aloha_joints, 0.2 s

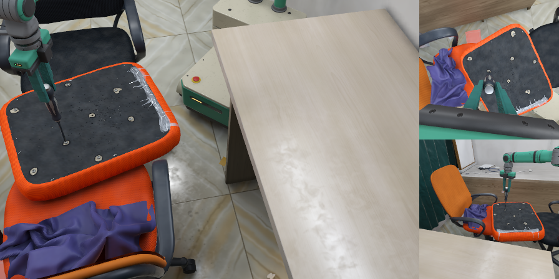R joints 21 82 -89 40 83 -82 85, 861 -33 858, 4 0 -100, -92 -40 -4, 35. Camera 1284 775 1684, -51 -33 -79, -55 83 1
[0.371, 1.422, -1.558, 0.691, 1.457, -1.428, 1.483, 0.27]

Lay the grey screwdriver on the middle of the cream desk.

[0.380, 1.434, -1.567, 0.709, 1.468, -1.432, 1.490, 0.20]
